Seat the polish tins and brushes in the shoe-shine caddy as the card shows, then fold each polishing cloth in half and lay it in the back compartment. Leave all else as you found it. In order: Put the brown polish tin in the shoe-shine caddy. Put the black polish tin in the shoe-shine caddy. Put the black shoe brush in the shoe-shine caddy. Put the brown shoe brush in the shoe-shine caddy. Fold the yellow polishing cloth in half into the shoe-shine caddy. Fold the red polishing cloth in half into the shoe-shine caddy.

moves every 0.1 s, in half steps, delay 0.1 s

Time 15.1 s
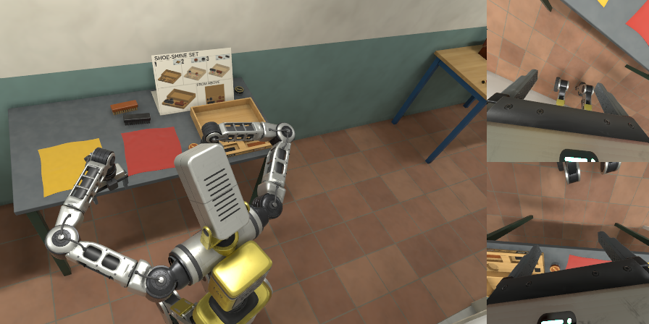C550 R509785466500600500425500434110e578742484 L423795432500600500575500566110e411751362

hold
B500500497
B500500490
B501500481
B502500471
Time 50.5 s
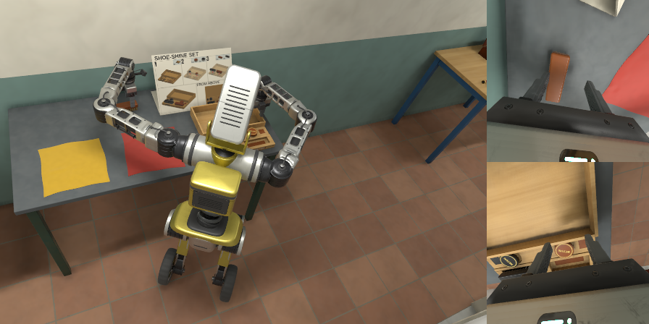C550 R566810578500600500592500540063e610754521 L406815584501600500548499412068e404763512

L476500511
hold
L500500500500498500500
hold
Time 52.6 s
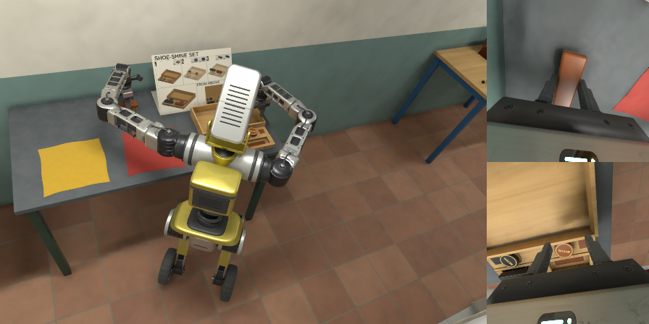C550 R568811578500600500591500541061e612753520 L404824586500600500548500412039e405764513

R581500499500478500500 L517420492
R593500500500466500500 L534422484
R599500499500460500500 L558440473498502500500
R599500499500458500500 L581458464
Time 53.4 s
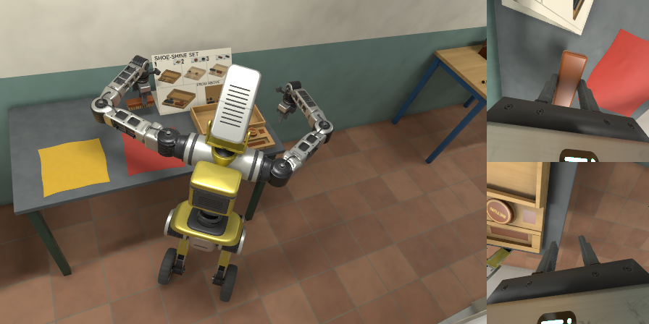C550 R607811577500600500561500580040e629755508 L432805573499600500547501412039e403761508

R530500500e507502491 L609502470498502498500e511492524
R510500499 L608502474500502498500e518490533
L608500478500502498500e527490544
L610500478
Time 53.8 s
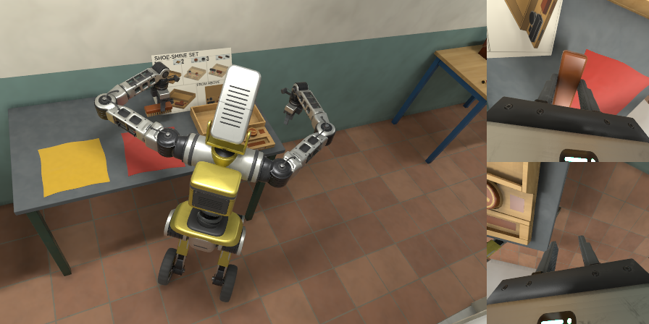C550 R611811577500600500558500582040e630756507 L455806567499600500546500411039e406760515

L610500480498502500500
L609500482
L609500484500502498500
L609500484500502498500
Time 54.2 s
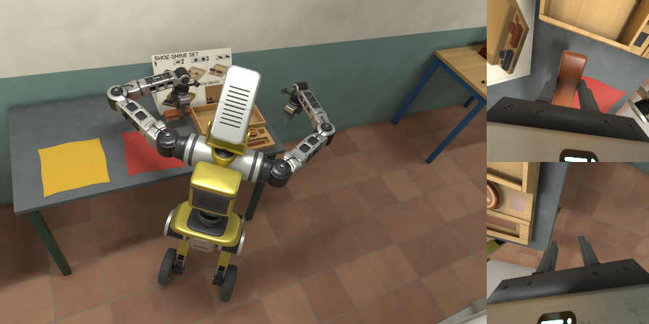C550 R611810577500600500558500582040e630756507 L479806563500600500545500411039e417758528

L609500484e571488562
L609500486500502500500e575488558
L609500486500504500500e585488556
L609500486
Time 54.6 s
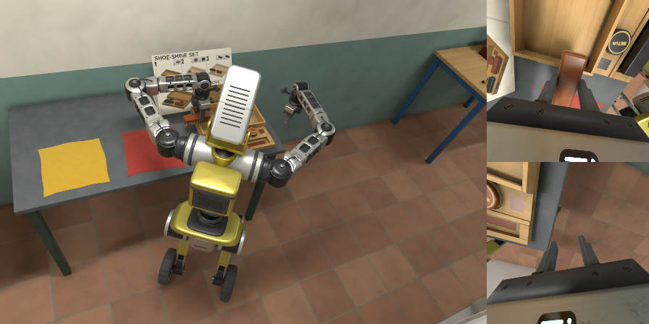C550 R611810577500600500558500582040e630756507 L500806560499600500544500410039e429756538

L609500486
L608498488500502498500
L608498488
L609500486e602492520
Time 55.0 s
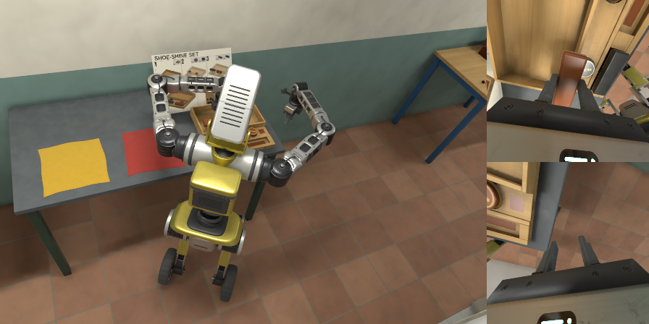C550 R611811577500600500558500582040e630756507 L526805557499600499542500409039e455755549

L609500486500502498500e601492511
L608500488e604494504
L608500488502502500500
L608504488502502500500
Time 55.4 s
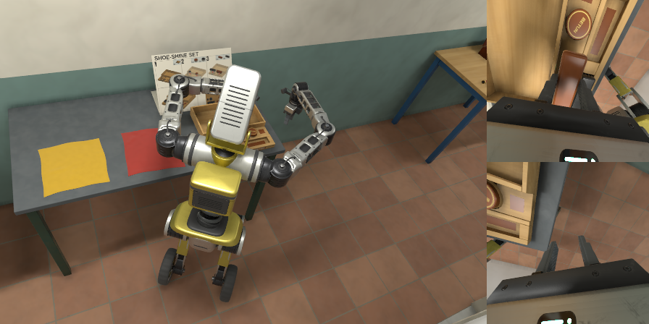C550 R611810577500600500558500582040e630756507 L550806554499600499541500409039e478754550

L607512488
L600522489500502498500
L582530491
L559532494
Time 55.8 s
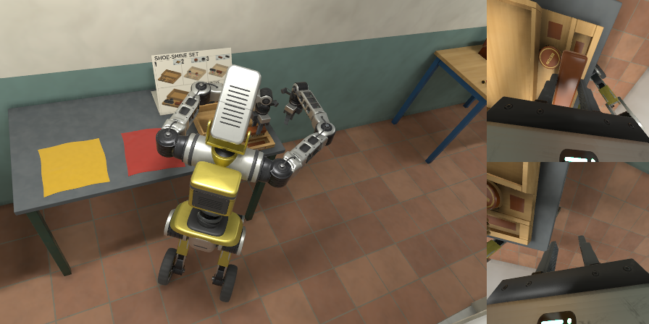C550 R611811577500600500558500582040e630756507 L571810551499600499540500408039e500757545

L532522500
L510508501
hold
hold
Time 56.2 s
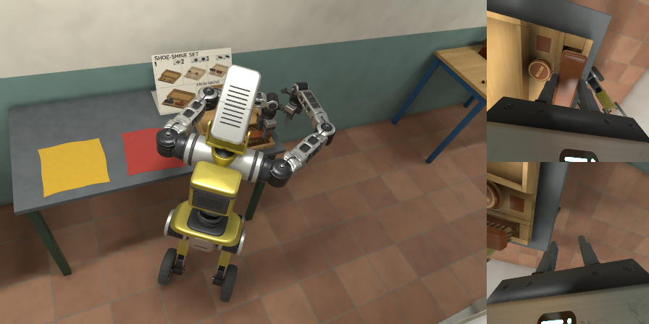C550 R611810577500600500558500582040e630756507 L575813551500600500540500408039e504759543

hold
hold
L500520500500502500500e500504500
L500538502e502510500
L500538500e502514500
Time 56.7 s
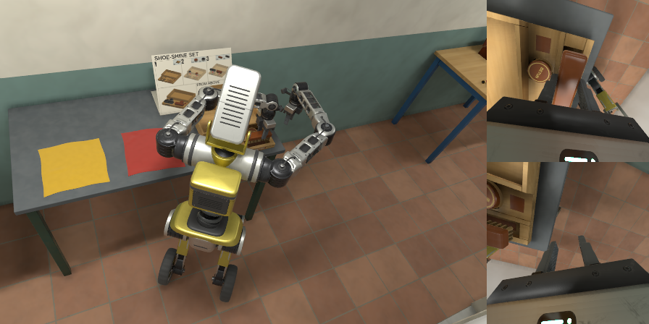C550 R611811577500600500558500582040e630756507 L575817551500600500539500408039e504760543

L500528500e500518502
L498524500e500516502
L498522500
L500514500
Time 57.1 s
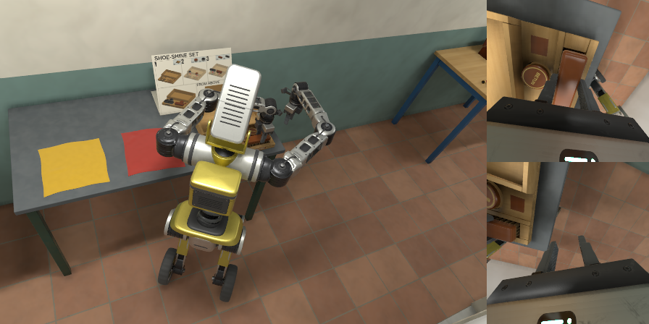C550 R611811577500600500558500582040e630756507 L575823551500600500539500408039e504763543

hold
L500500500
hold
L500500500500500500510
L500500500500500500505
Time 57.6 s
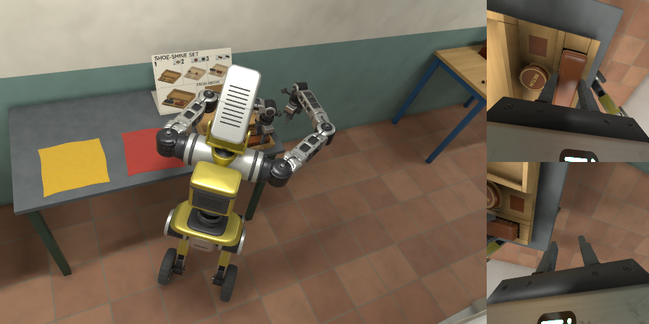C550 R611811577500600500558500582040e630756507 L575823551500600500539500408047e504763543

hold
hold
L500496500
L500472502
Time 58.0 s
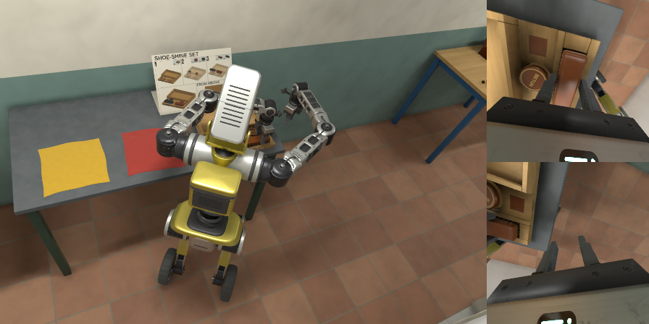C550 R611810577500600500558500582040e630756507 L575823551500600500539500408044e504763543

R496500501 L494446503500500500496
R474500499 L472442512
R448500495 L446452525
R422500492 L423470536e430476525
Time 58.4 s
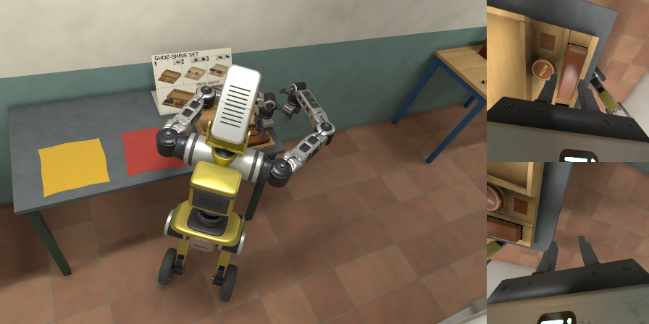C550 R605811577500600500558500582040e629756508 L569812554500600500539500408040e497758546

R407498490 L412484539e414486525
R401498487 L408494542e413496521
R401500489 L408500542
R401502489 L406504542
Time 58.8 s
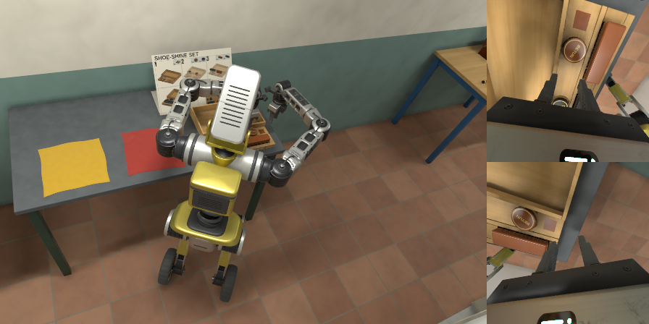C550 R585810574500600500558500582040e623755513 L550810563500600500539500408040e479756550

R401500489 L408502542
R401500487 L407500544
R407500488 L407500544e424498494
R424500492 L408502542e429498491
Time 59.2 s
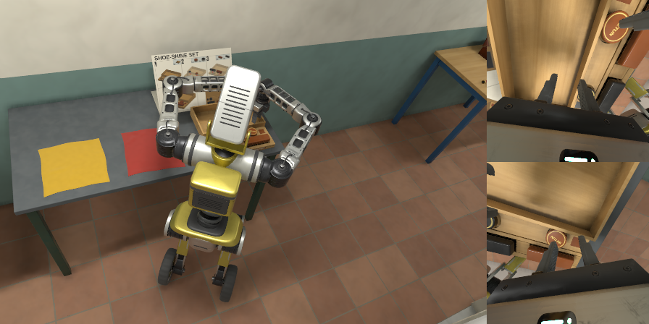C550 R566810572500600500558500582040e616755518 L532810571500600500539500408040e465757551

R444500495 L414502539e433502487
R470500496 L429502531e447500487
R490500499e496494501 L448500523e465500489
L472500512
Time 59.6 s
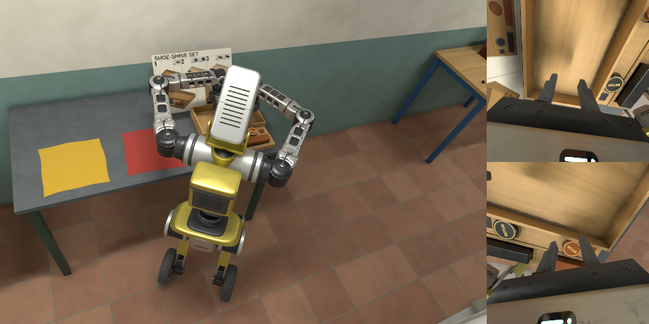C550 R556810571500600500558500582040e608754521 L514810579500600500539500408040e449757548

L491500505
hold
hold
B499500501
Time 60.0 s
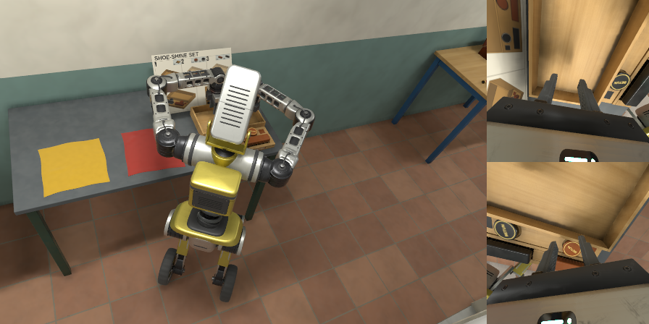C550 R556810571500600500558500582040e608754521 L513810580500600500539500408040e449757548

L500500500 B493500509
B482500523
R496498497 L496498497502500500500 B468499539
R496496497 B457498553
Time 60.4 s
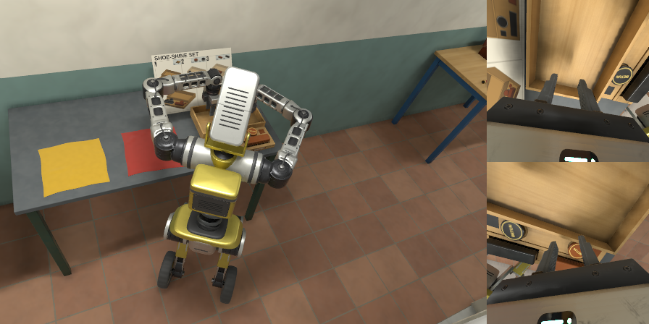C550 R547811566500600500552500585040e602754520 L503811572500600500545500411040e441757536

R498496498502498500500 B449497563
R498498500 B444497568
L498500498 B443496569
B447496566
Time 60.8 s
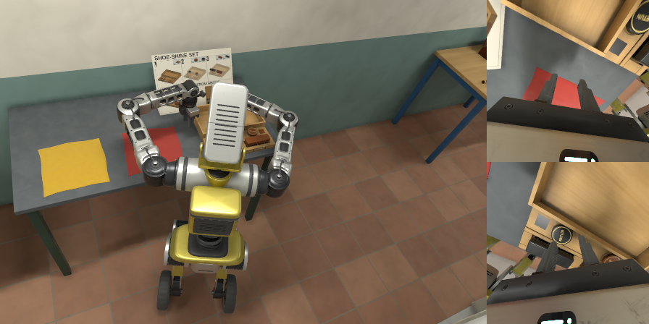C550 R521810545500600500534500594040e585754511 L477810543500600500562501421040e423757495

B453497559
R502502502 L502502502 B462498548
L502500502 B473499534
R504502503 B487500518
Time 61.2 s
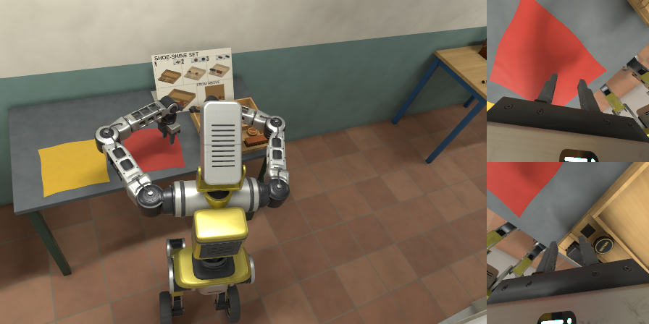C550 R505810527500600501519499598040e573754503 L462810518500600501573501432040e416757462

L503502504 B499500508
B508500512
B514500526
B520501540
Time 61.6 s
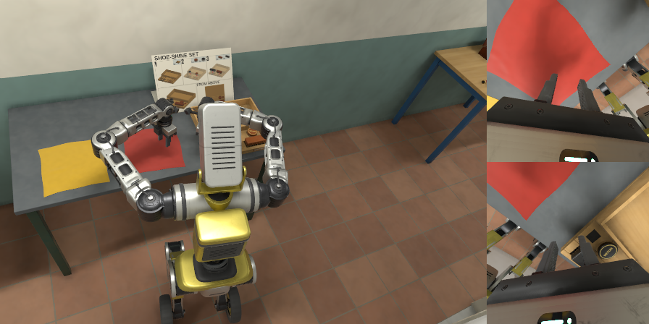C550 R499810528499600501515500599040e569754507 L457810517499600500576501435040e413757460

L496500499 B526501551
R498500500 B531502561
R498500500 B534502568
B536503573
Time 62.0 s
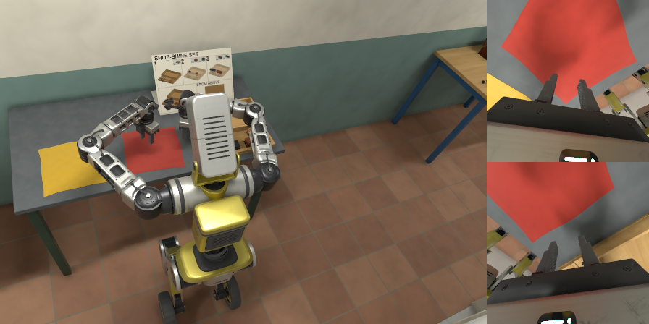C550 R474810535500600500497500600040e546754526 L434810516499600500586501449040e401757452

R498500500 B537503575
B538503576
B537502573
L500500498 B534502568
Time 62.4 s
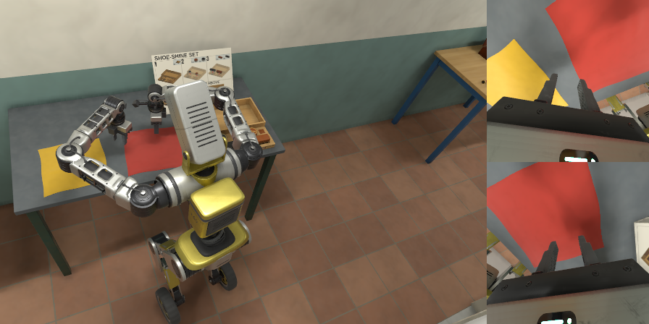C550 R440810536500600500475500597040e512754544 L406810509500600500595500470040e389757439

L500500498 B530502560
B525502551
R502500500 B520501540
L502500502 B514500527
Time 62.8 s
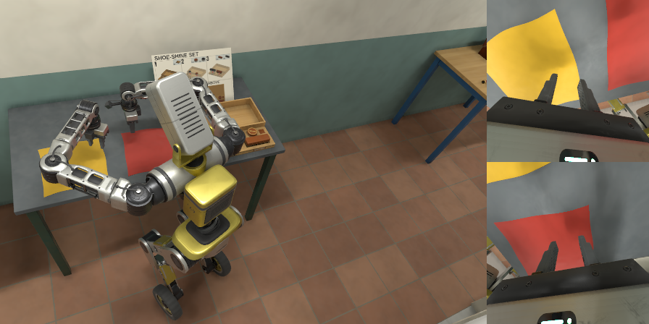C550 R417810532500600500460500591040e487754551 L387811500500600500599500486040e381757428

B507500514
R504500503500502500500 L504500503
L502498500
hold
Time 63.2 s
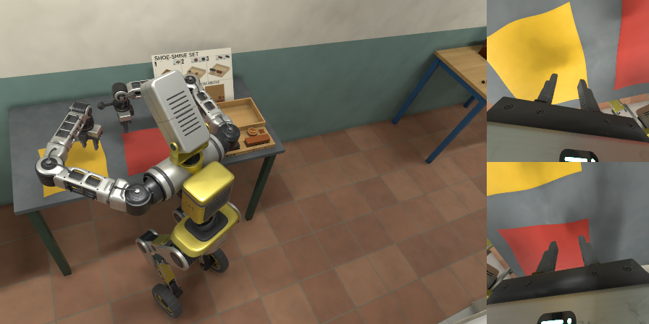C550 R414810532500600500458500591040e484754552 L385811499500600500599500488040e381757427

hold
hold
R486506480 L477504489500508500500
R469512460498500502500 L453510478502518498500
R453518441497500506500 L434516467504534497500
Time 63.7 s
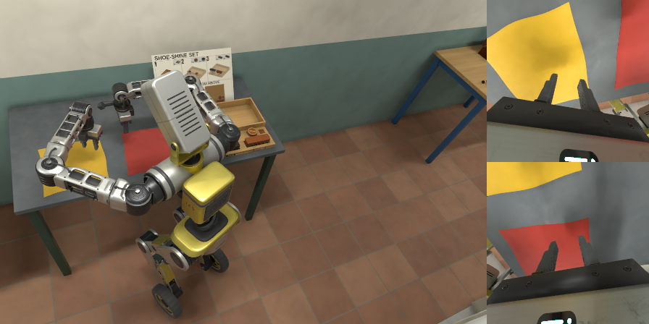C550 R412811529500600500458500591040e480755550 L382811498500600500599500484040e380758424

R446520432497500510500 L428518464506548497500
R445520426497500510500 L426516464508556497500
R443522426495500509500 L424516464508560497500
R443522428495500509500 L424518462506562497500
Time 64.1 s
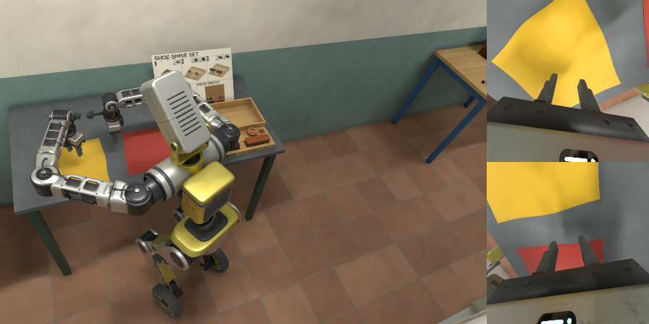C550 R401816514494600497458500591040e470758541 L366815490503600505587499450040e379762416

R446520432497500510500 L424516462507562495500e498508486
R457516444497500508500 L426516462507560495500e499502496
R469512460497500506500 L428516464504556497500
R483506478 L439514470503542496500
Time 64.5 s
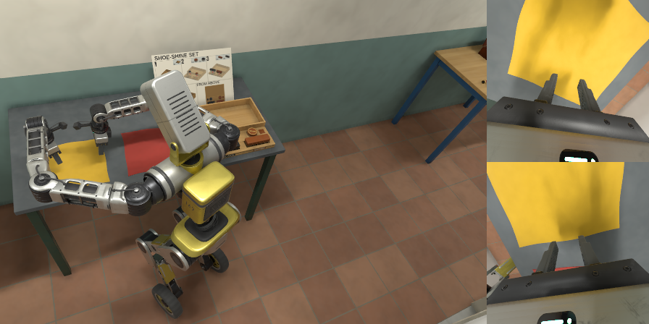C550 R391819502489599495458500591040e464761532 L352818483510599507561499420040e379763414

L455510476502526498500
L476504487502512500500
L491502495
hold
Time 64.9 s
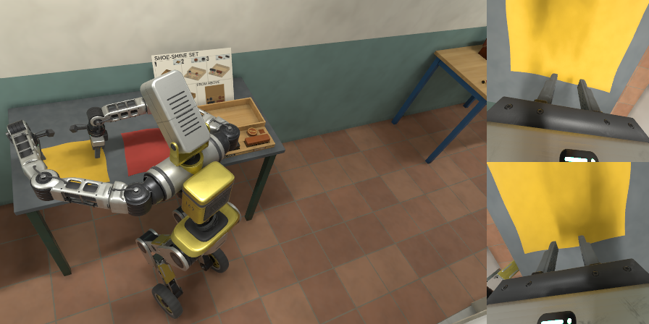C550 R389820499487599494458500591040e463761530 L342820478513599506542500409040e379764417

hold
R500524502 L499524504
R501546504502502500500 L497546504
R501548504 L497548504
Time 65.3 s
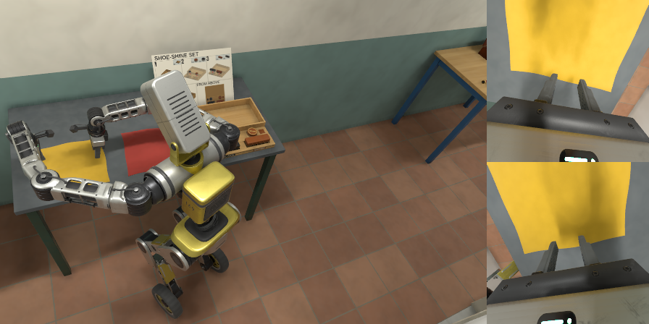C550 R389823500487599494458500591040e463764530 L341824478513599506542500409040e379767418

R500536502500500500500 L498536502
R500530500 L500528502
R500526500 L500526500
R500514500 L500514500
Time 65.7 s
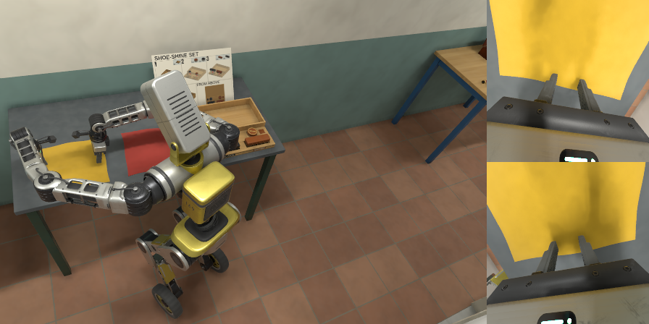C550 R389831500487599494459500591040e463767530 L341831478513599506542500409040e379769419

hold
hold
hold
R500502500 L500502500
R500504500 L500504500
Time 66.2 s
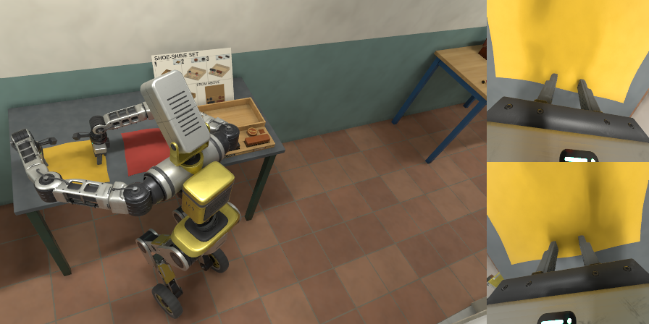C550 R389832500487599495459500591040e463768529 L341832478513599506542500409040e379770419

R500506500 L500506500
R500506500 L502506500
R498508500 L502508500
hold
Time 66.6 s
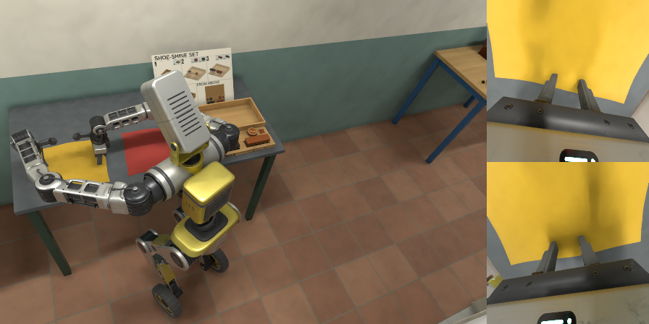C550 R389833500487599495459500591040e462768529 L341833478512599506542500409040e379771419

R500506500
hold
R498506500500500500490 L502506500498500500490
R498506500500502500490 L500506500500500500490
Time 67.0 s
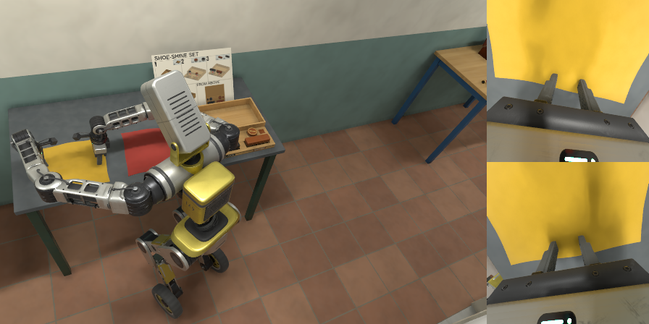C550 R389833500487599495459500591039e462768529 L341833478512599506542500409040e379771419

R500506500500502500496 L500506500500500498490
L500506500500498498500
R500506502500500500492 L500508500500498500490
L500508500500500500490
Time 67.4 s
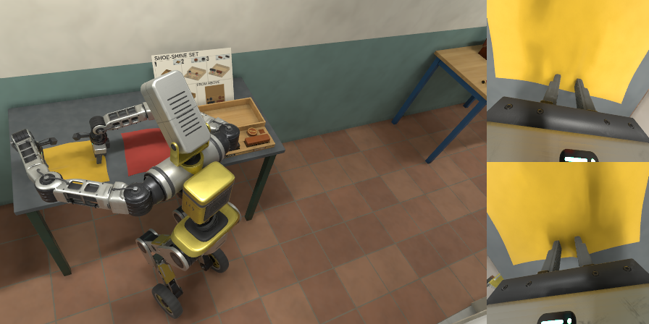C550 R389833500487599494460500591020e462768529 L341833478512599506543500410019e379771419

R500508502500500500494 L500508500500502500495
R500508502500498500500
R500508500500498500493 L500508498500502500493
R500506500500500500493 L500508498498500500493
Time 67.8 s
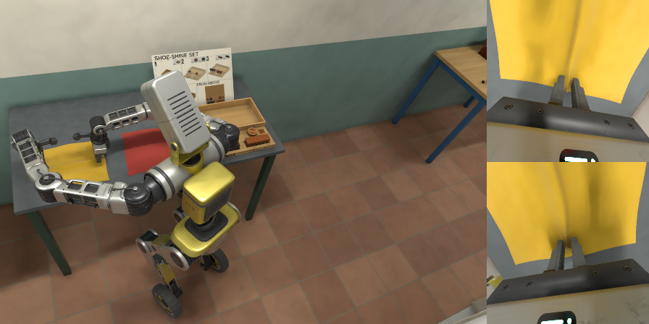C550 R389833500487599494459500591006e463768529 L341833478512599506542501409006e379771419

L500508498498500500495
R500508502
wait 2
R500504500 L500506498
R500502500 L500502498
R500494500500500498495 L500496498
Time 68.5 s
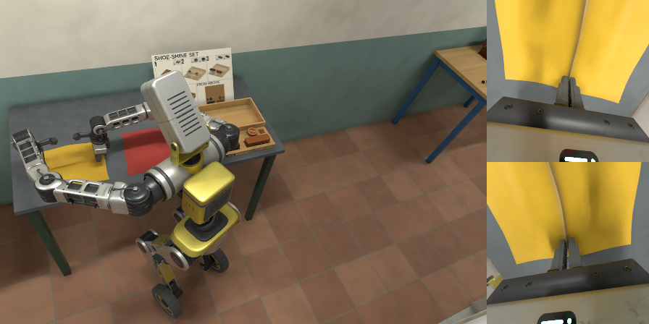C550 R389833500487599494459500591006e463768530 L341833479512599506542500409002e379771419

R500486500 L500486498
R500474500 L500474498
R500462500 L500462500
R500442500 L498444500
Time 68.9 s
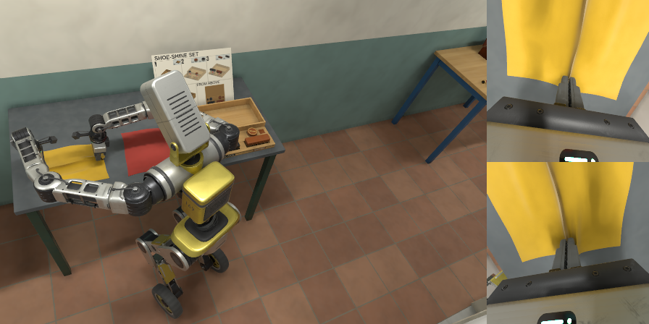C550 R389829500487599494459500591002e463765530 L342829478512599505542500409002e379769418

R500426500 L498426500
R500418500 L500416500
R500418500 L502416500
R500416502 L500418500e501458508
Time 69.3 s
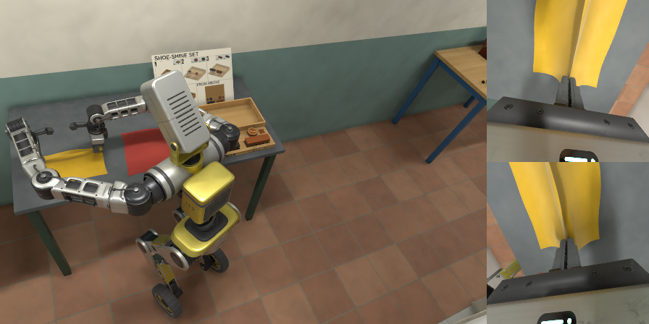C550 R389813500487599494459500591002e463757530 L341813478512599506542500409002e379762418

R500416500 L500418500
R500418500 L500416500
R500420500 L500420500
R500430498 L500430500
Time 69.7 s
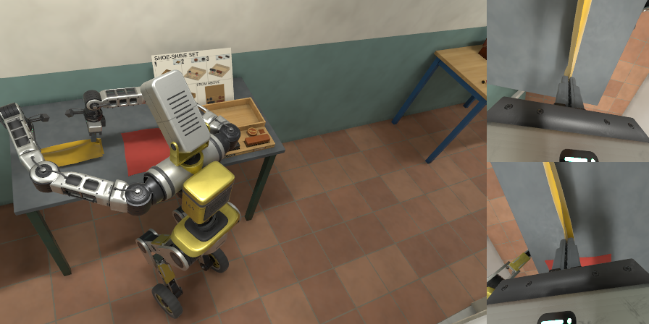C550 R389795500487599494459500591002e463747528 L341795478512599506542500409002e380753421

R502446498 L500446500
R500470500 L500470500
hold
hold
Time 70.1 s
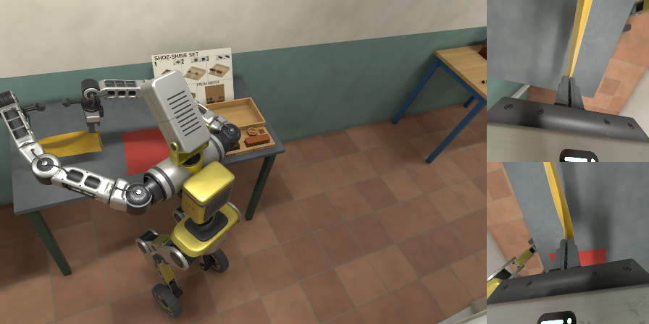C550 R389785500487599494459500591002e463744526 L342785478512599505542500409002e381750423

hold
hold
B496500496
B488500486
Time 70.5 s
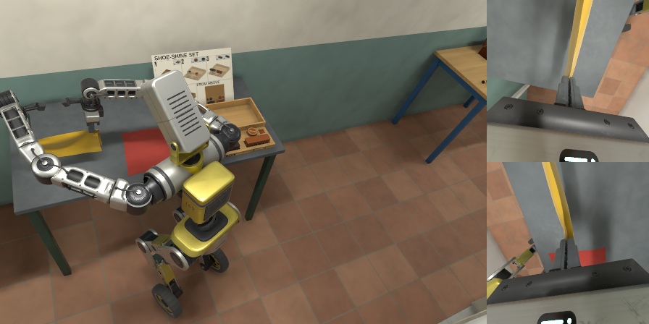C550 R389785500487599494459500591002e464744525 L342785478512599505542500409002e381750423

B476501472
R504498501 L502498502500500500500 B465501458
R504498501 L502498502 B455502447
R504498503500502502500 B448503438
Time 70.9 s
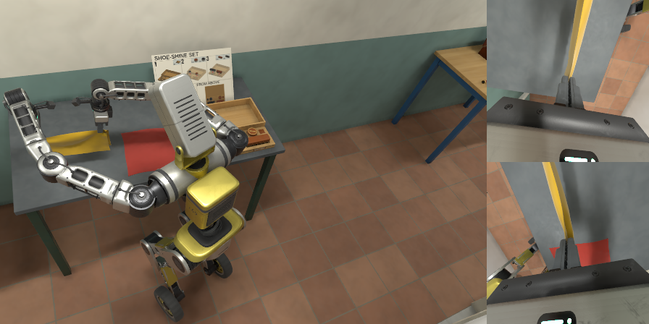C550 R403785502487599496468500595002e483744519 L354785486513599504533500406002e389750428

L502498500 B442504431
B438504426
B437504425
R500500500500500498500 B439504427
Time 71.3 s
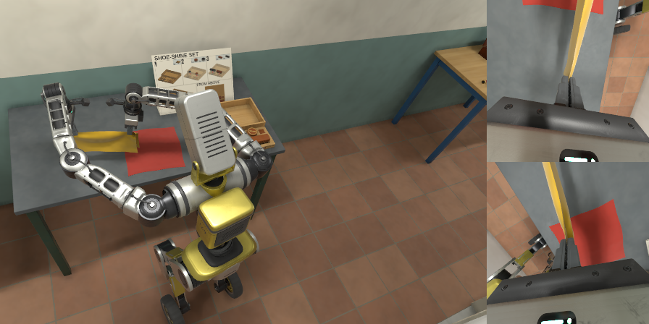C550 R431785503486599498487500599002e510744508 L379785495514599501515499401002e402750432

B443504432
B449503439
B457503448
L498502500 B467502459
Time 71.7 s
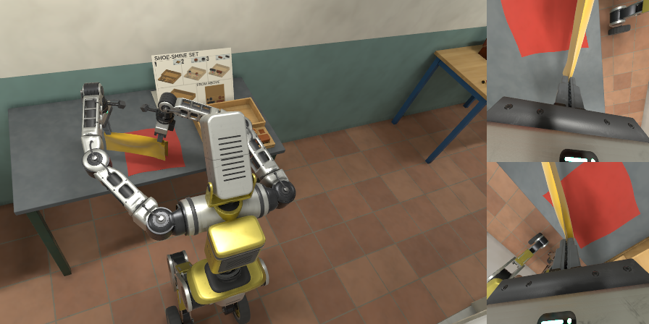C550 R465785496486599501509500600002e544744480 L413785500513599499492500400002e421750433

R498502500 B478501473
R498502500 L496502499 B490500487
R496502499 L496502499 B502500497
B514500500
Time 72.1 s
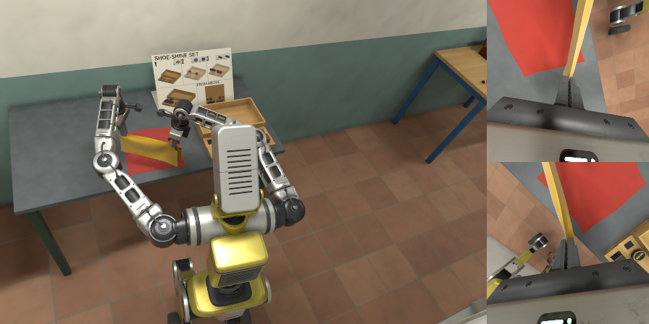C550 R474785492486599502516500599002e550744474 L422785500513599498485500401002e425750433

B526500500
B537499500
B546499500
B554500499
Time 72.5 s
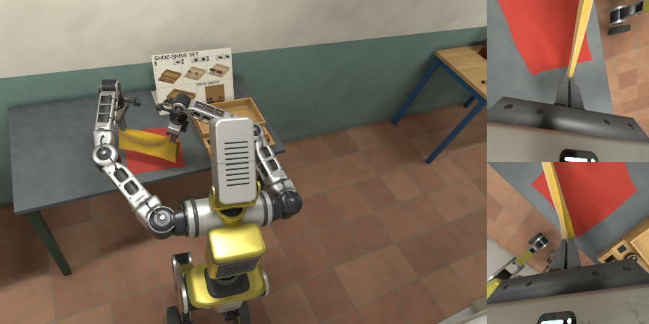C550 R470785504486599502516500599002e546744489 L419785512513599498485500401002e421750448

B560500499
R500500502 B564500500
B565500500
B563500499
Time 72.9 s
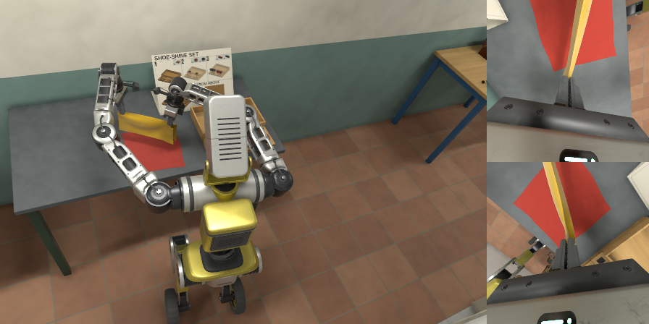C550 R465785527486599502516500599002e541744508 L413785535513599498485500401002e416750467

B560500499
B554500500
B547500500
L500498498 B537500500
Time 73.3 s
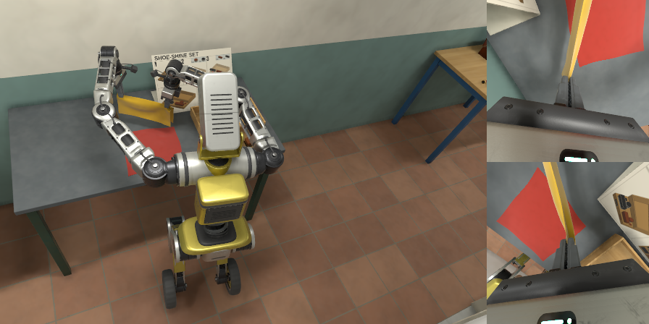C550 R457785555486599502516500599002e533744538 L406786563513599497485499401002e408750498

B527500500
B515500500
hold
hold
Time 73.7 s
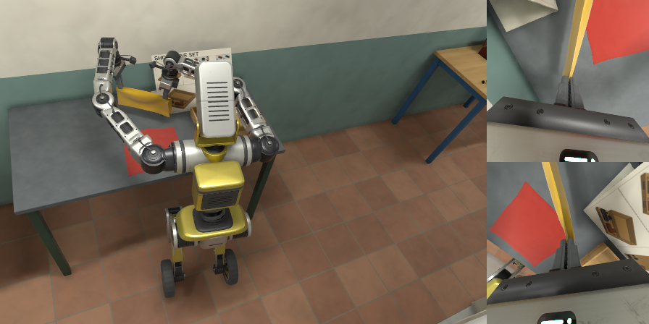C550 R455785565486599502516500599002e531744546 L403786573514599497485499401002e406750505

hold
hold
hold
hold
